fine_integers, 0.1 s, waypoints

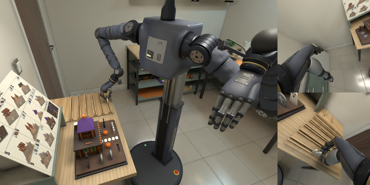R 217 -363 52, 0 -1 -100, 92 -40 0, 9, tips 15 34 124, 24 58 125, 6 59 125, -10 40 66, -22 39 60. L 288 426 438, 0 0 -100, -100 0 0, 96, tips 15 12 123, 21 -106 124, 4 -106 125, -13 -107 122, -28 -104 102. Base. Camera 720 514 731, -58 -61 -54, -73 68 3
21683,-36331,5206,26249,17218,-88,919,1537,3418,12413,2368,5817,12534,632,5857,12488,-967,4034,6551,-2150,3911,5966,28812,42572,43782,22206,-22211,-2,9600,1503,1198,12309,2111,-10566,12424,400,-10620,12530,-1256,-10691,12154,-2816,-10437,10222,0,0,0

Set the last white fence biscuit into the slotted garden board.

21690,-36346,4858,26377,17111,-3,457,1532,3677,12413,2369,5456,12534,632,5593,12486,-969,4037,6566,-2138,3889,5971,28774,42677,43748,22204,-22215,0,9600,1503,1198,12309,2111,-10566,12424,400,-10620,12530,-1256,-10690,12154,-2816,-10437,10222,-1,-16,-3
